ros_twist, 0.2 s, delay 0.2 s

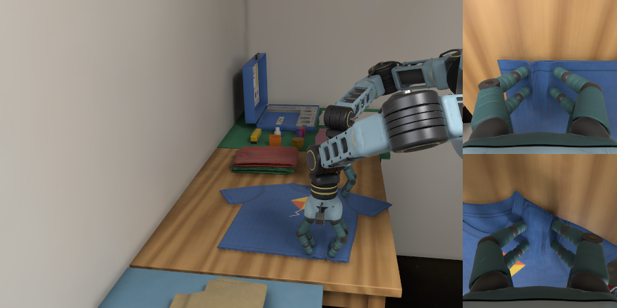R 406 -156 15, 0 1 -100, -100 6 0, 37, tips 19 -27 130, 19 25 130, -19 26 130, -19 -26 130. L 429 194 15, 0 0 -100, 100 -7 0, 35, tips 19 27 130, 19 -24 130, -19 -24 130, -19 25 130. Base. Camera 397 1295 624, 20 -92 -33, -98 -21 -3

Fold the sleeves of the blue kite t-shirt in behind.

right_twist: {linear: {x: 0.000, y: 0.003, z: -0.003}, angular: {x: 0.00, y: 0.00, z: 0.00}}
right_gripper: {position: 0.009}
right_thumb: {thumb_x: 0.000, thumb_y: -0.002, thumb_z: 0.008}
right_index: {index_x: 0.000, index_y: 0.020, index_z: 0.016}
right_middle: {middle_x: 0.000, middle_y: 0.026, middle_z: 0.017}
right_ring: {ring_x: 0.000, ring_y: -0.022, ring_z: 0.017}
left_twist: {linear: {x: -0.002, y: 0.000, z: 0.001}, angular: {x: 0.00, y: 0.00, z: 0.00}}
left_gripper: {position: 0.017}
left_thumb: {thumb_x: 0.000, thumb_y: 0.062, thumb_z: 0.025}
left_index: {index_x: 0.000, index_y: -0.097, index_z: 0.042}
left_middle: {middle_x: 0.000, middle_y: -0.097, middle_z: 0.044}
left_ring: {ring_x: 0.000, ring_y: 0.096, ring_z: 0.044}
cmd_vel: {linear: {x: 0.000, y: 0.000}, angular: {z: 0.00}}
